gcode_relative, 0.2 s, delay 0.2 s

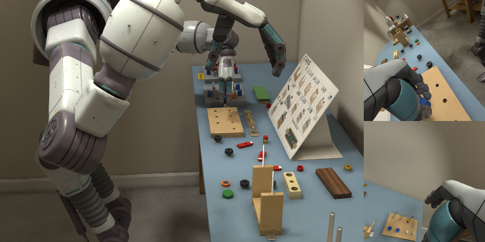R 470 -601 1352, 1 1 -100, 96 -26 1, 119, tips 21 -14 152, 30 130 154, 6 130 155. L 519 306 902, 0 0 -100, 0 100 0, 11, tips 21 -42 153, 34 -73 154, 9 -74 154. Base. Camera 331 -1613 1696, 0 91 -42, 100 -2 -3

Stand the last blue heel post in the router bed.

T2 G91 G1 X-7.7 Y45.9 Z2.1 A0.0 B0.0 C0.0 S0.0
